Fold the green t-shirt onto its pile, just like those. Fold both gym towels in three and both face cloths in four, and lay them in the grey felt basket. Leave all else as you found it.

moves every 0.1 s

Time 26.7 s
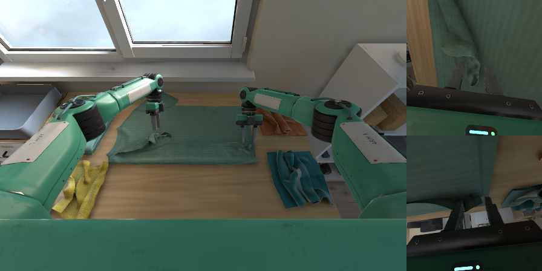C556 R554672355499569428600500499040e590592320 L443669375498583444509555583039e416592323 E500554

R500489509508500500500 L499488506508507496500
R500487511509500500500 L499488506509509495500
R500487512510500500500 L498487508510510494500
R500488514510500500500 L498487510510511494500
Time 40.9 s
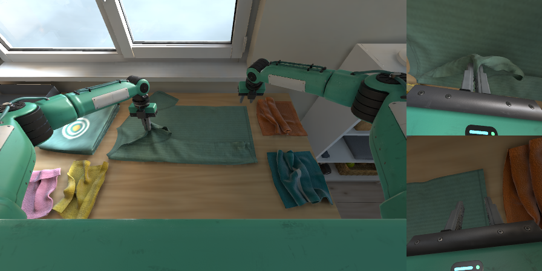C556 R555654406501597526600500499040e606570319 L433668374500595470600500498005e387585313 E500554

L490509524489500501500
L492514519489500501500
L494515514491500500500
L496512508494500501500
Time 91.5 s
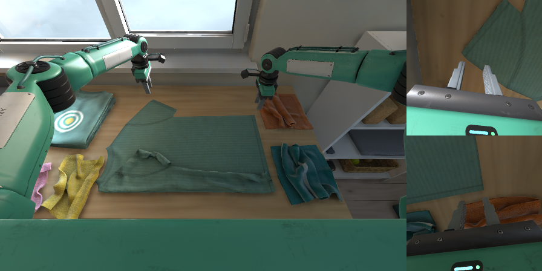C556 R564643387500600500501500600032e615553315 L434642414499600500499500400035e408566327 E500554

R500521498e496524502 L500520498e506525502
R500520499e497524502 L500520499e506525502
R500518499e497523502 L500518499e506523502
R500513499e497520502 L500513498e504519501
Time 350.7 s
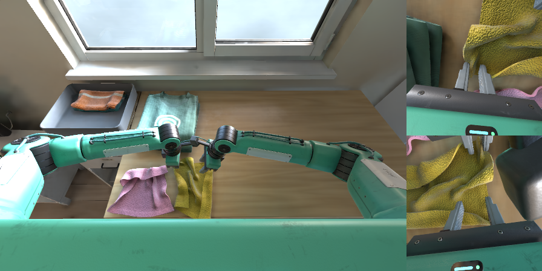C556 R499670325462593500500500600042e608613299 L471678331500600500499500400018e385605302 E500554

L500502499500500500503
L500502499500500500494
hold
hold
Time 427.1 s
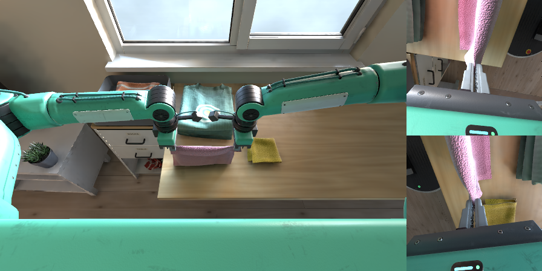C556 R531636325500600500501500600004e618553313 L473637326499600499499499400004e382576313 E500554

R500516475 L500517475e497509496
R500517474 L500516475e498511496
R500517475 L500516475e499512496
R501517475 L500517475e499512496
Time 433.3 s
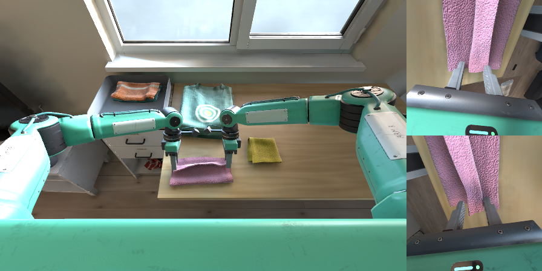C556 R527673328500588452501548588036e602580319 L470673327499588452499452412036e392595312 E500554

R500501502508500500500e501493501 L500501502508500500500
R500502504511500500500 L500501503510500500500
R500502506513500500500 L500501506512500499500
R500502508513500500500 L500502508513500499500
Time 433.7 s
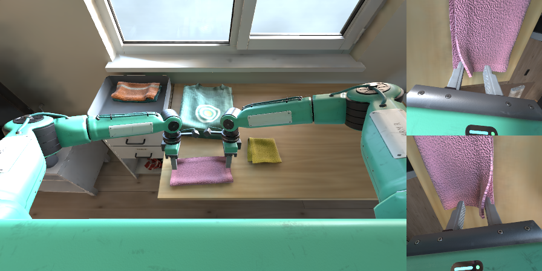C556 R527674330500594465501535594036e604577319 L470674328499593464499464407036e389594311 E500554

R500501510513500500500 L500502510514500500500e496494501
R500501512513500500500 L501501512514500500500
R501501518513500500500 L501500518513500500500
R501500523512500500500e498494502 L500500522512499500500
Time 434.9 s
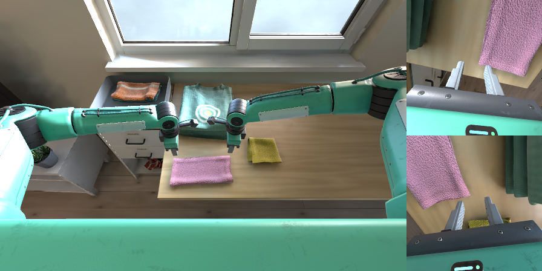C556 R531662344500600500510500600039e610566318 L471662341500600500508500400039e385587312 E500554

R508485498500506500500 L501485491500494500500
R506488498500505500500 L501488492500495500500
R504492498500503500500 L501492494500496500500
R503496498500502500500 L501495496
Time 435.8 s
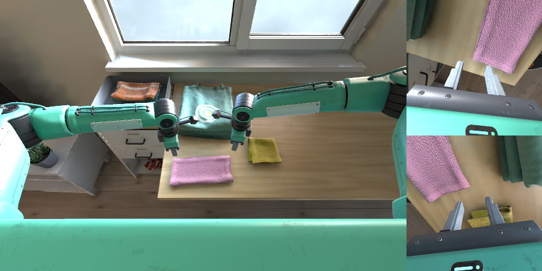C556 R534657343500600500519500598042e614563316 L471657338500600500516500401042e383585311 E500554

R502499499e498498501 L500499498500499500500
R503499499 L500499498500497500500
R506498500500499500500 L500499497500496500500
R509498500500498500503 L501499496500494500500
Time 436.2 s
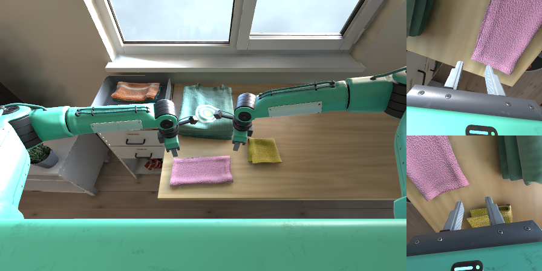C556 R536657344500600499518501598043e615562315 L471657337500600500521500402042e383586311 E500554

R513497500501498500500 L501499495500491500500
R516496501501498500500 L501500494500489500500
R519496501500497500500 L502500493500488500500e502502501
R521496501500497500500 L502500492500486500500
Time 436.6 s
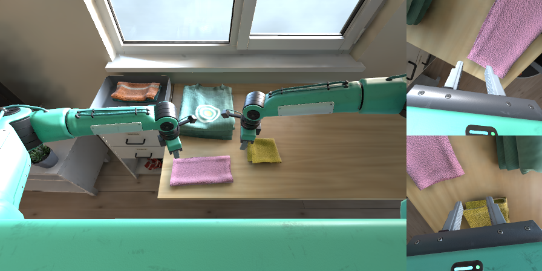C556 R544655344500600500514500599045e621561312 L472657335500600500538500408042e383586311 E500554

R524496501500497499500e514494490 L502501491500484500500
R524496501500497499504e515494489 L501501491500483500500
R524497501500497500500e514495489 L501502492500484500500
R524497501500496500505e514498488 L501503492500484500500
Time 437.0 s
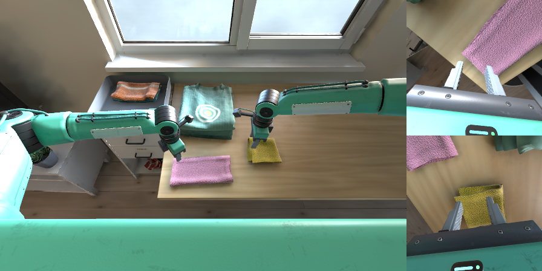C556 R555654345500600500509500600045e627558306 L472658331500600499560500420042e383589310 E500554

R524496502500496500500e515498487 L502502492500483500500
R525497501500497500506e513497488 L502503492500483500503
R524498501500497500500 L501503493500484500500
R524498502500497500500 L501503494500484500500
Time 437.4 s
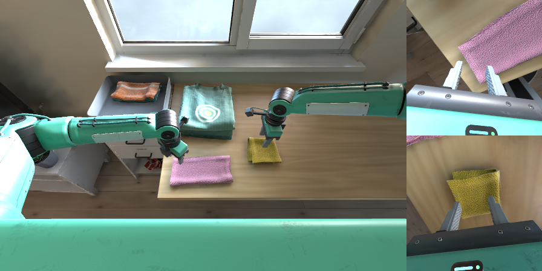C556 R565653346500600500503500600051e634557300 L473659328500600499579500438045e383592309 E500554

R524499501500497500500 L501504493500484500500
R524499501 L501504493501484500500
R525499501500499499500 L500504494501483500500
R525499501500499499503 L500505494500483500500
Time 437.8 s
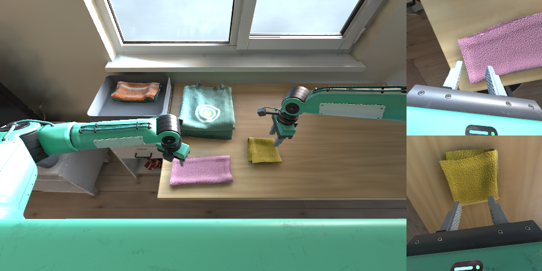C556 R577653347500600500500500600051e640557293 L473662326500600500592500461045e383596307 E500554

R524499501 L500506494500484500500
R523499501501500500503e508497489 L501509494500484499500e501506497
R523499501 L501511495500484499500e501508496
R522498501 L500512495500485500500e502511495
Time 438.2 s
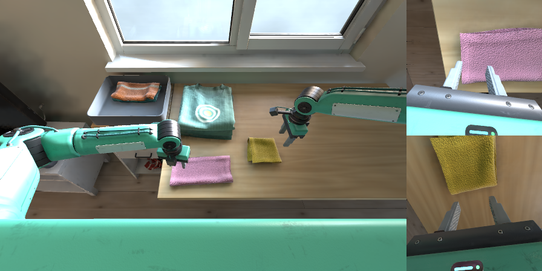C556 R587653348500600501500499600055e644556287 L474666324500600499599500485045e383600305 E500554

R520499500 L500512495500487500500
R516499500 L500511497500489500500
R512499500 L499509498500491500500
R510499500 L499507498500493500500
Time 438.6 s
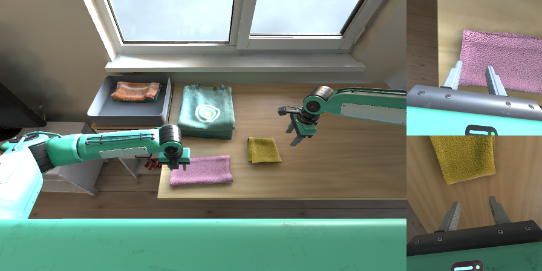C556 R594653348500600501500499600055e647556283 L474671323500600499600500501045e384604303 E500554

R507499500 L499505498500495500500
R503498500 L500502498
R501498499 L500500499501499500500
hold
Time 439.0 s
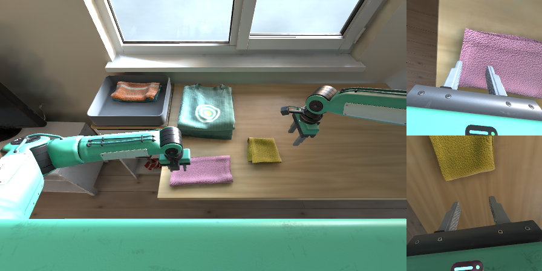C556 R596653348500600501500499600055e648556282 L474672322500600500600500505045e384605302 E500554

R499499499
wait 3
R498499499 L499499499
R498498499
hold
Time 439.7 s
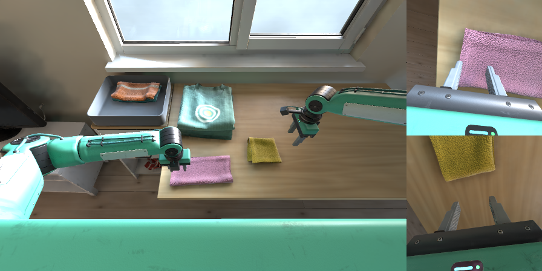C556 R596653348500600501500499600055e648556282 L474672322500600500600500505045e384605302 E500554

hold
hold
L499503500500500499500
L498509500
R499499499 L498511499
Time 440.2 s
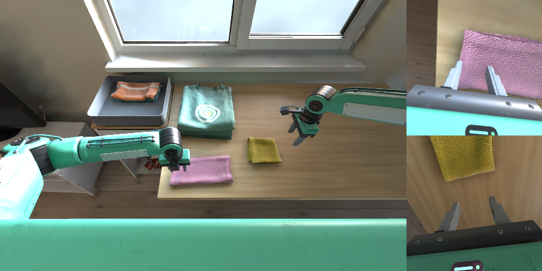C556 R596653348500600501500499600055e648556282 L474674323500600500600500505045e384606301 E500554

L499510499
L500508500
L500507500500500500497
L499506499
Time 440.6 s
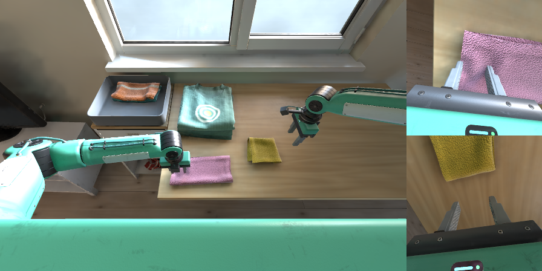C556 R596653348500600501500499600055e648556282 L474678323500600500600500505042e385607301 E500554

L499504499
L499503499500500500500
hold
L500502499500500500492
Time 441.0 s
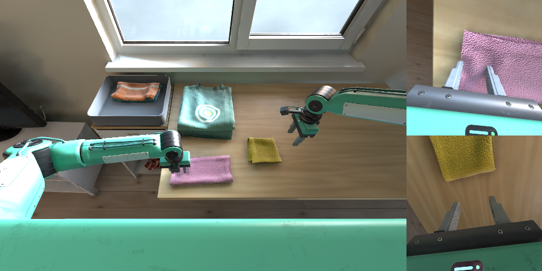C556 R596653348500600501500499600055e647556283 L474677323501600500600499505042e384607301 E500554

L501502499
L502502499500500500492
L503502499
L503502499500500500493
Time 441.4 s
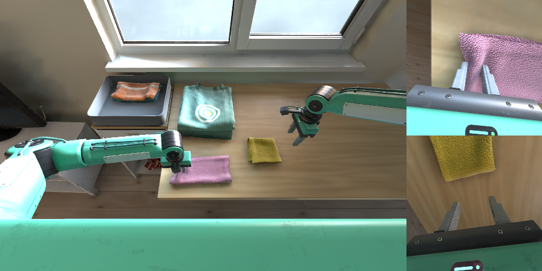C556 R596653348500600501500499600055e648556282 L475677323501600500600499505027e385608301 E500554

L504502499
L504502499500500500492
L504502499
L504502499500500500493
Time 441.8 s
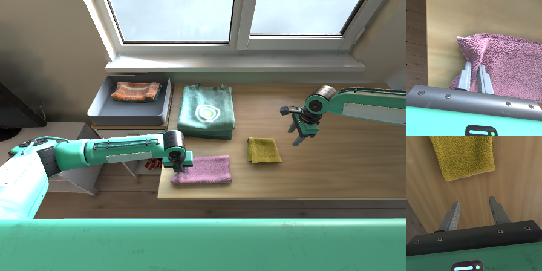C556 R596653348500600501500499600055e648556282 L476677323501600500600499504013e387608302 E500554

L505502499500500500493
L504502499500500500495
L502502499500500500495
hold
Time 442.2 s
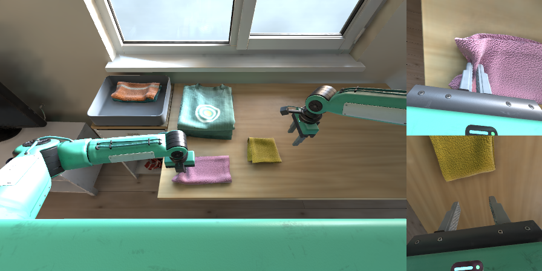C556 R596653348500600501500499600055e648556282 L478677323500600500600500504008e388609303 E500554

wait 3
L501501499
L501499499500500501500
L502496499500500502500
L504492499500500503500
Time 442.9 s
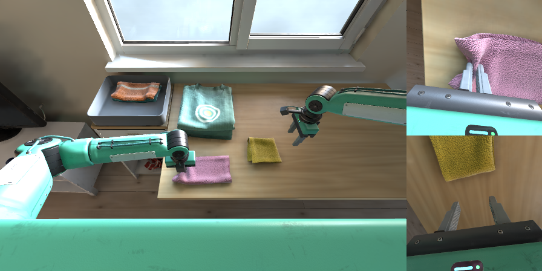C556 R596653348500600501500499600055e648556282 L478677323499600500600501504008e389609303 E500554

L505488499500500505500
L507485499499500506500
L510482499499500506500
L513480500500500507500
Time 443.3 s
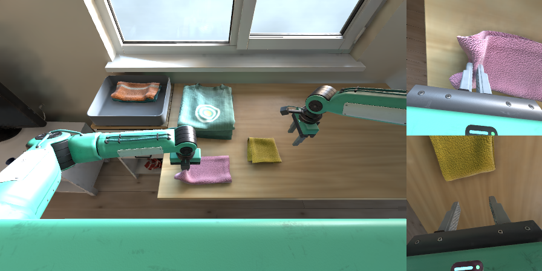C556 R596653348500600501500499600055e648556282 L482670323491600499599509504008e396607308 E500554

L515481500500499508500
L517482500500500509500e532492519
L519484500500500509500e533486521
L520486500500500508500e536480522
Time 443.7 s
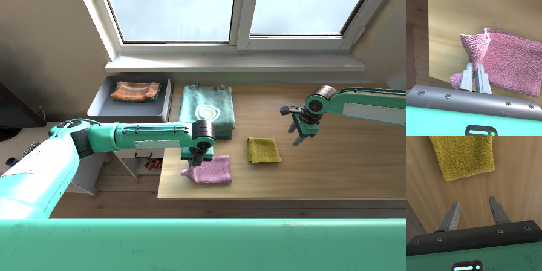C556 R596653348500600501500499600055e647556282 L489663323479598499598521504008e410603316 E500554

L521490500499500508500e537478521
L521492500499500508500e539479518
L521495500500500508500e540480515
L521498500500500508500e541482512
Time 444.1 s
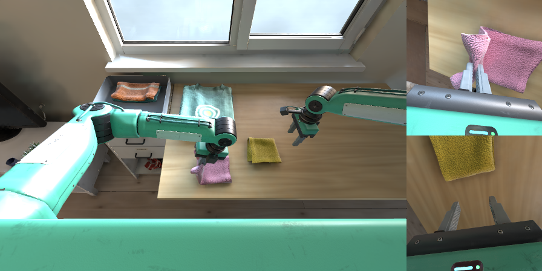C556 R595653348500600501500499600055e647556282 L500660323466594498594534504008e426594324 E500554

L521501500500500508500e542483509
L520504500500500508500e542485506
L519507500500500508500e542487503
L518509500500500508500e541489500
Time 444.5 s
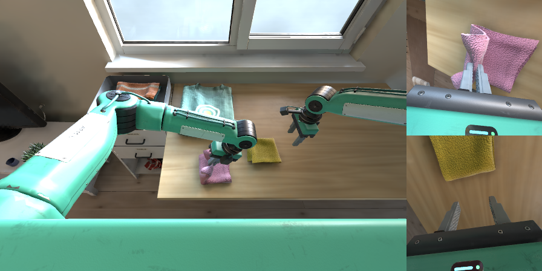C556 R595653348500600501500499600055e647556282 L508661324455589498589545504008e445587327 E500554

L516511500499500508500e538497496
L513513500500500507500
L510514499500500507500
L508512500500500506500
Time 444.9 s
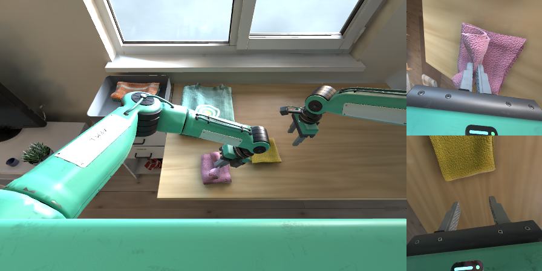C556 R595653348500600501500499600055e647556282 L515668324444583497583556504008e459588324 E500554

L505510499500500505500
L503507499500500504500
L502505499
L500503499500500501500
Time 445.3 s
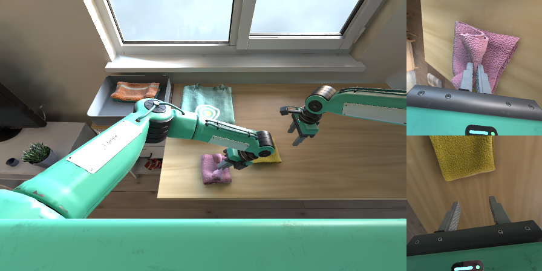C556 R595653348500600501500499600055e647556282 L517671324439579497579561503008e465591321 E500554

hold
hold
hold
L500499500501500501500
L500499500501500501510
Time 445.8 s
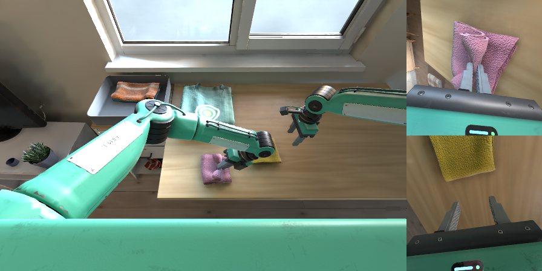C556 R595653348500600501500499600055e647556282 L517672324439579497579561503008e466591321 E500554

L500499499501500499507
L500498499500500498515
L501498499500500497500
L502498499500500496512
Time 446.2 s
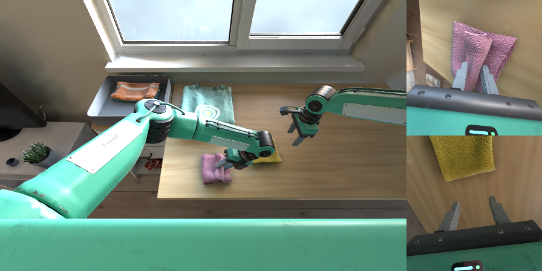C556 R595653348500600501500499600055e647556282 L518672324440580497580560504026e465591321 E500554

L502497499501500493500
L503498500501500490500
L501499499500500492500
L499500499500500496500
